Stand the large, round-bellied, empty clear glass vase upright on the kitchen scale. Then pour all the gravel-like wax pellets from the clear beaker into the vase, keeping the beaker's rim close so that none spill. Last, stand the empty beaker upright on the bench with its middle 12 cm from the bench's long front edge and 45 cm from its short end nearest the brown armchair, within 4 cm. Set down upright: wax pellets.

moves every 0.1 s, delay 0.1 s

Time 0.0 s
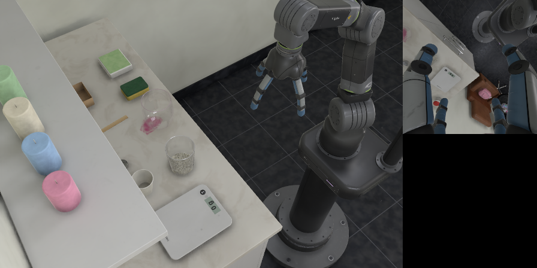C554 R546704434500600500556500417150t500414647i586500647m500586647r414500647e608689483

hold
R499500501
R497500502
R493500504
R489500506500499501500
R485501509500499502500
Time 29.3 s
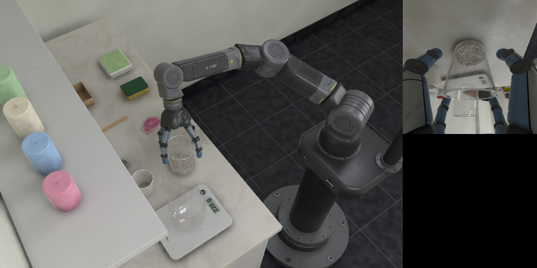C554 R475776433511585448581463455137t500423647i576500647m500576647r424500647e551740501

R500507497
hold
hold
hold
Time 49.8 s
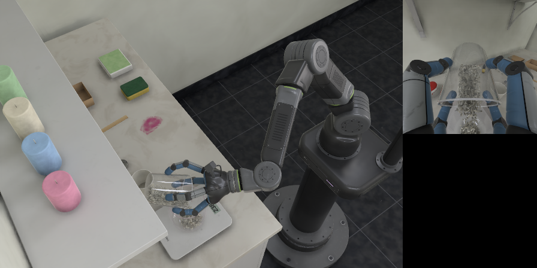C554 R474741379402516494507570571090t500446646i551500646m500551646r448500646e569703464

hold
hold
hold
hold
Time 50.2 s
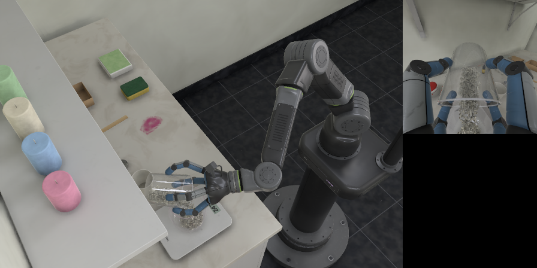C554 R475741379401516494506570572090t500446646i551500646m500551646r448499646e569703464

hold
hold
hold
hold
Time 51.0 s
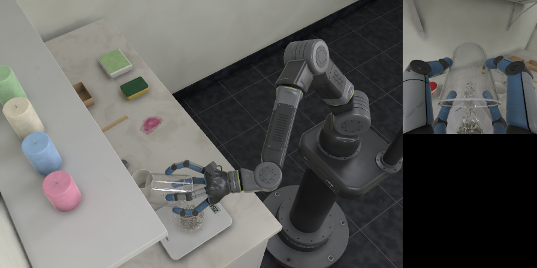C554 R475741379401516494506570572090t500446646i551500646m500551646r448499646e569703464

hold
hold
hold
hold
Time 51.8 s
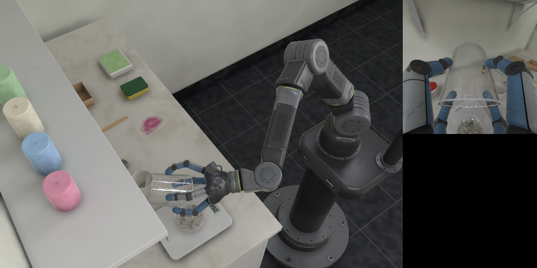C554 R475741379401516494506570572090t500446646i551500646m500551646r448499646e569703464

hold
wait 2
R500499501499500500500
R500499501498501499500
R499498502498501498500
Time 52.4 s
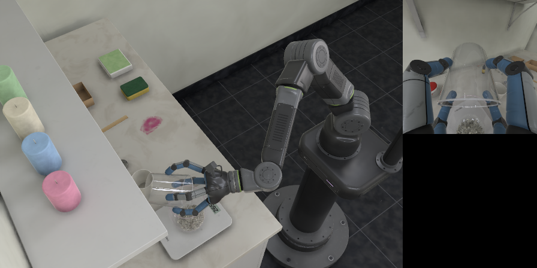C554 R475741379401516494507570571090t500446646i551500646m500551646r448499646e569703464

R498498502497502497500
R498498503497502496500
R498498504496503495500
R498497505496504495500
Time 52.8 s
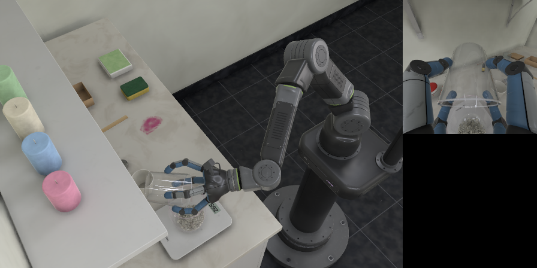C554 R474740380402520495511572568090t500446646i551500646m500551646r448499646e569703464

R497496506495504494500
R497497506494504493500
R496496508493505493500
R496496508493505492500
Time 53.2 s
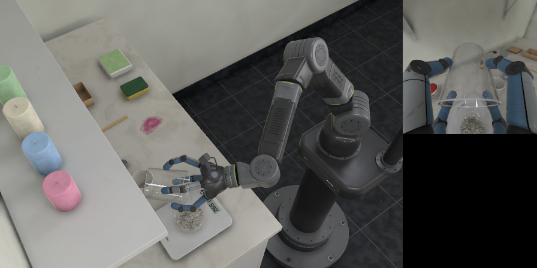C554 R473739382404527499520575562090t500446646i551500646m500551646r448499646e569703465

R496495510493506491500
R496496510492506490500
R496496510491506490500
R496497511491506490500
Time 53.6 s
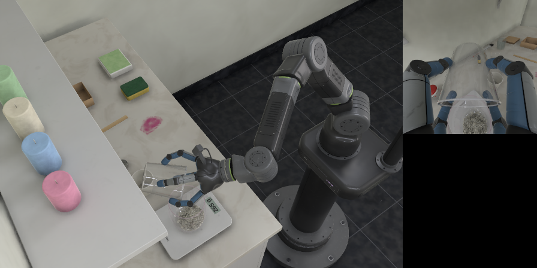C554 R472738386408539503534578552090t500446646i551500646m500551646r448499646e568704467

R495497512491507489500
R495497513491507489500e498502503
R495497514490508488500
R495498516490508488500
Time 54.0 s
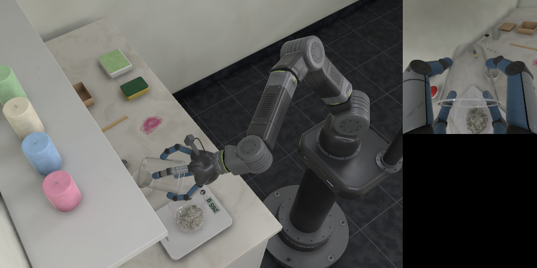C554 R470737390413550505547578542090t500446646i551500646m500551646r448500646e567704468

R495499517489508488500
R495500518489508488500
R495499519489508488500
R496500520489508487500
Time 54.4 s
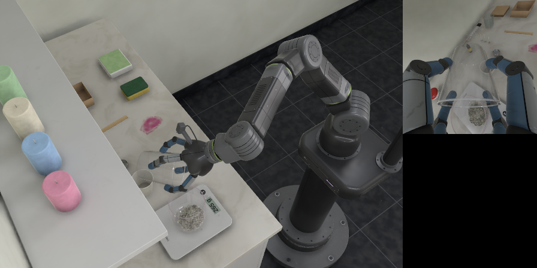C554 R469738396422562506561574527090t500446646i551500646m500551646r448499646e565706470

R496502521489508487500
R497503522489508487500
R498505523489508487500
R499505525489508487500
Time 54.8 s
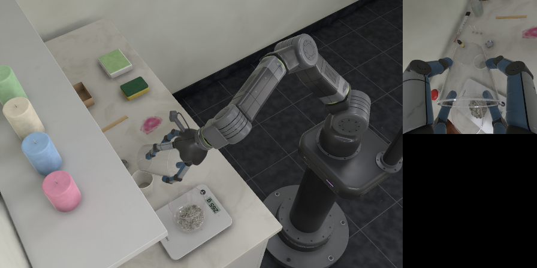C554 R468739403433574504574567511090t500446646i551500646m500551646r448499646e563709474

R500507526489508487500
R500508526489508487500
R500508526489508487500
R500508526489508487500
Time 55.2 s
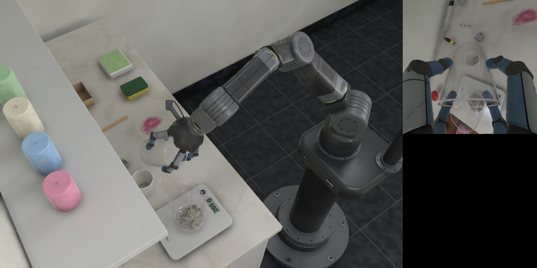C554 R468742412445583499583555496090t500446646i551500646m500551646r448499646e561711479

R500509526489508487500
R500509526489508487500
R500510525489508487500
R500511524490508487500
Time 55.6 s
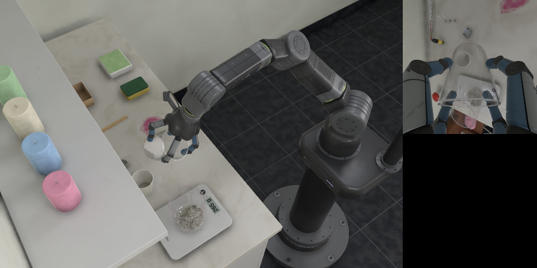C554 R469745420458590492590540482090t500446646i551500646m500551646r448499646e560715484

R499512524490508487500
R499511524490508487500
R498511524489508487500
R498511524489508487500
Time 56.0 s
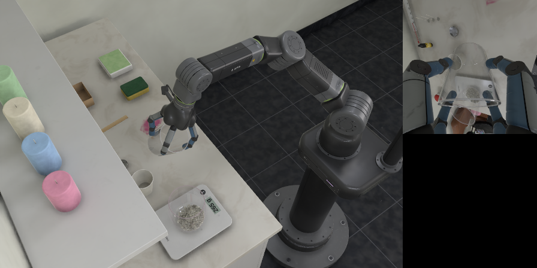C554 R469749428471594485592523469090t500446646i551500646m500551646r448499646e557719488

R498511525489508487500
R498511525489508487500
R498511524489508487500
R498511523489508487500e495513508
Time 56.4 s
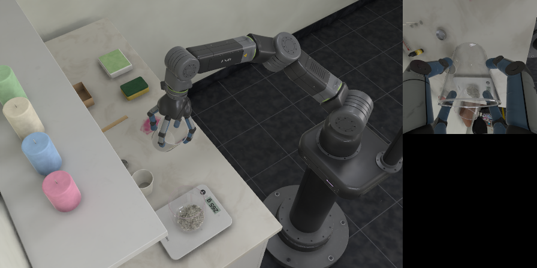C554 R468753436483595474591505459090t500446646i551500646m500551646r448499646e555724492

R498511521489508488500
R497511521490508488500
R497512519491507489500
R498513518492506490500
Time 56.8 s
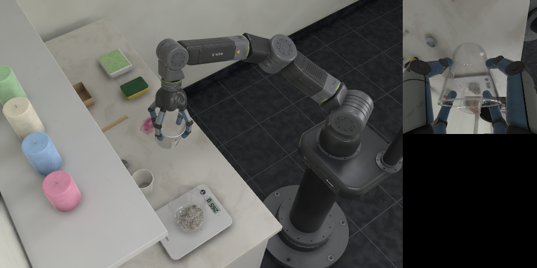C554 R468756443494593464586486451090t500446646i551500646m500551646r448499646e553729494

R499514516493505492500
R499514516494505493500
R498514513495504493500
R498514512495504494500
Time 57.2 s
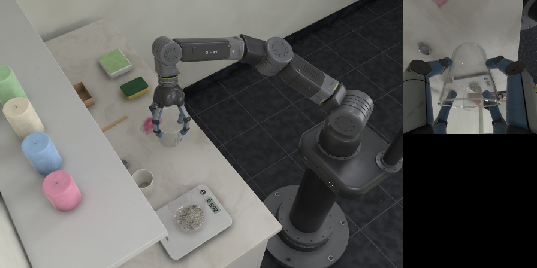C554 R468761448500590457581475447090t500446646i551500646m500551646r448499646e552733497

R498514509496503495500
R498513509497502497500
R499513507498501497500
R499514506498501498500
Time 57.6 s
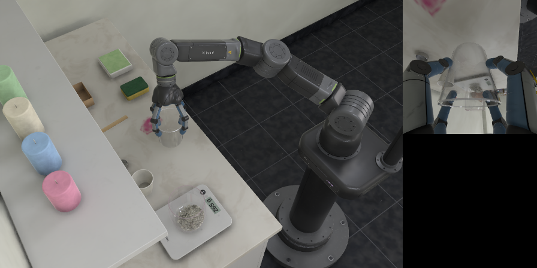C554 R467766451503588453578469446090t500446646i551500646m500551646r448499646e551737498

R499514505
R499515504499501499500
R499514503499501499500
R499513503
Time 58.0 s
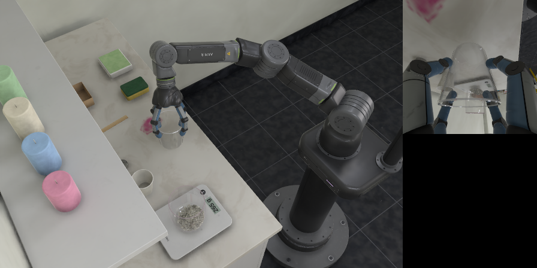C554 R467771452504587452577466446090t500446646i551500646m500551646r448499646e551739500

R499511502
R500509502
R500506501
R500503501
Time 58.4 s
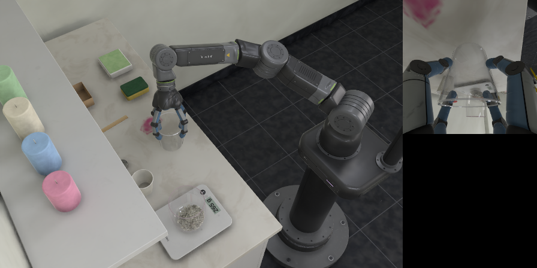C554 R467774453504587451577466446090t500446646i551500646m500551646r448499646e551741502

hold
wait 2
R500501500500500499500
R501502501
R501503501
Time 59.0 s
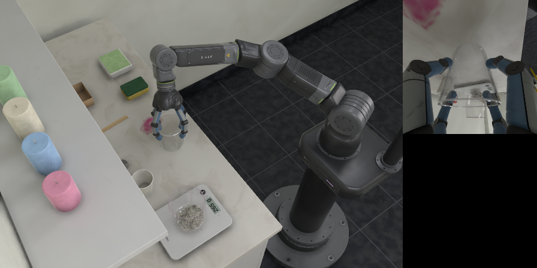C554 R467774453505587451577466446090t500446646i551500646m500551646r448499646e551741502

R501504501
R500505500
R500506500
R500506500
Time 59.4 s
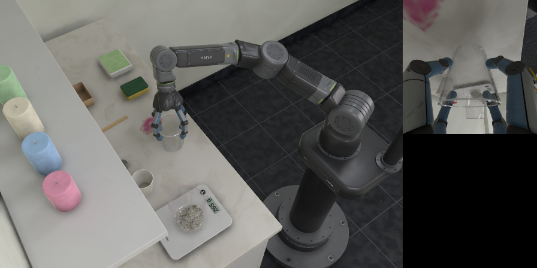C554 R467776453505587451577465446090t500446646i551500646m500551646r448499646e551742502

R500506500
R500505500
R500505500
hold
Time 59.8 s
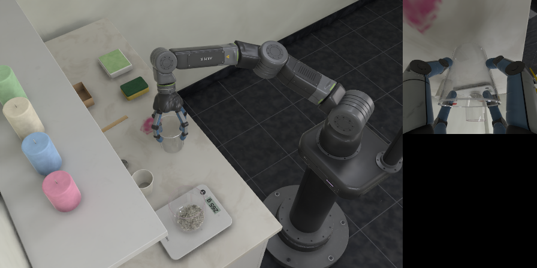C554 R467778453505587451577465446090t500446646i551500646m500551646r448499646e551743503

R500503500500500499500
R500502500
hold
hold
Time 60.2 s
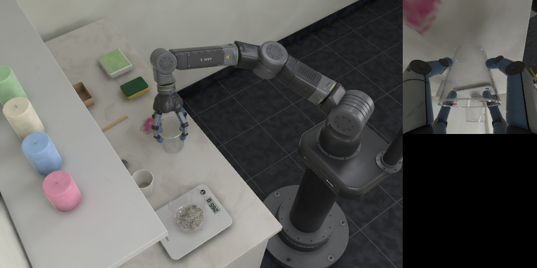C554 R467778453506587451576465446091t500445646i552500647m500552646r447499646e551743503

Rt500514498i478500496m500479496r521500497
Rt500505500i493500500m500493500r507500500
Rt500499500i501500500m500501500r499500500
Rt500499500i501500500m500501500r499500500
Rt500498500i502500500m500501500r499500500
Rt500498500i502500500m500501500r498500500
Rt500494500i507500500m500507500r494500500
Rt500490500i512500500m500512500r489500500
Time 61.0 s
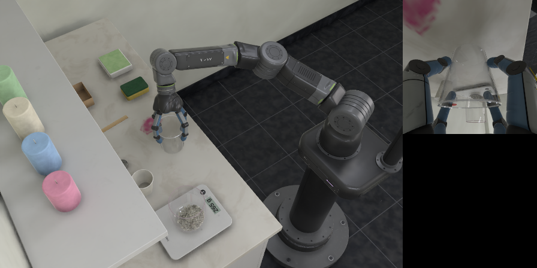C554 R467778453506587451576465446096t500443646i554500647m500554647r445499646e551743503

Rt500486500i516500500m500516500r485500500
R500500500t500484500i518500500m500517500r483500500
Rt500483500i518500500m500518500r482501500
Rt500487501i516500500m500516500r484501500
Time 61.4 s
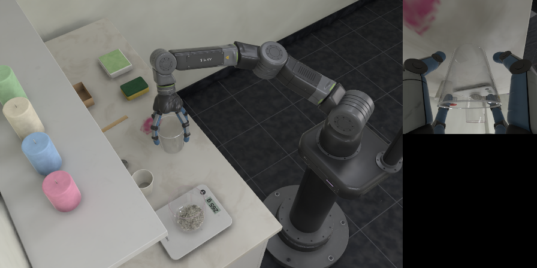C554 R467778453506587451576465446131t500425647i573500647m500573647r427499647e551743503

Rt500493500
Rt500496500r496500500
Rm500501500
Rt500499500
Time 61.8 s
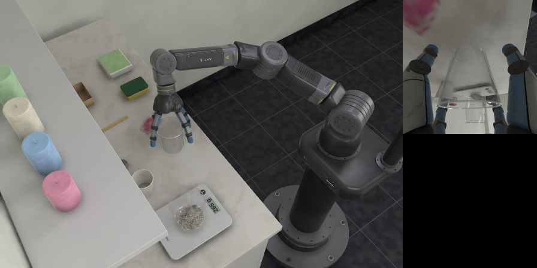C554 R467779453506587451576465446150t500414647i586500647m500586647r414500647e551743503

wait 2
R500499500
R499497501
R499493503
R498489504
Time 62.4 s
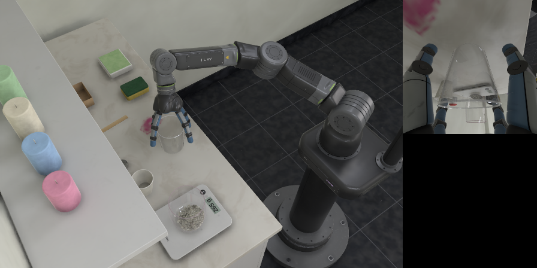C554 R467778453506587451576465446150t500414647i586500647m500586647r414500647e550743502

R498485506
R497482508
R498478509
R499476509
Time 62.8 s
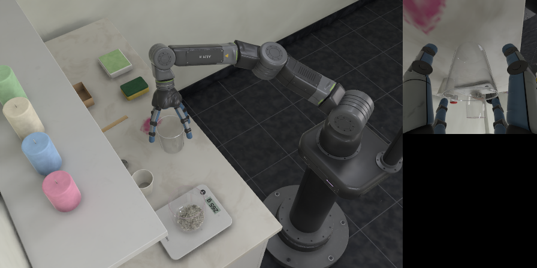C554 R466773455506587451576465446150t500414647i586500647m500586647r414500647e550741500

R501473509
R502473509
R505472508
R507471508
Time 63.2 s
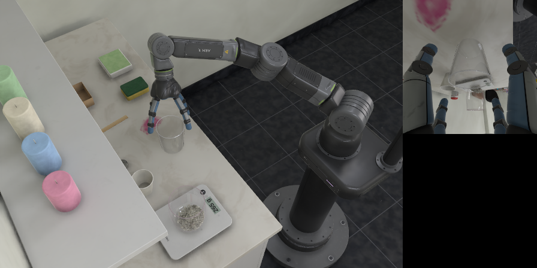C554 R466764459506587451576465446150t500414647i586500647m500586647r414500647e549738496

R510471507e506484497
R512471508
R515471509
R517472510
